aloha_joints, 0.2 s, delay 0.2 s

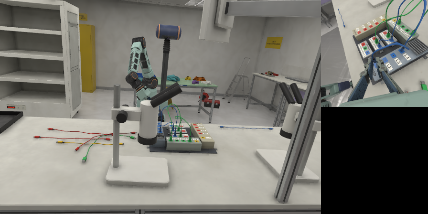R joints 47 23 32 115 38 53 -117, 482 31 145, 18 64 -75, 96 -28 0, 12. Torso joints 429. Base. Camera 1801 -111 606, -94 12 -31, 10 99 8
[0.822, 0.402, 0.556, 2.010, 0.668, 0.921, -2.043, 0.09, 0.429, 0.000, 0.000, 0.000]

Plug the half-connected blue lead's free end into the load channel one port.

[0.820, 0.470, 0.558, 2.043, 0.686, 0.841, -2.110, 0.00, 0.429, 0.000, 0.000, 0.000]
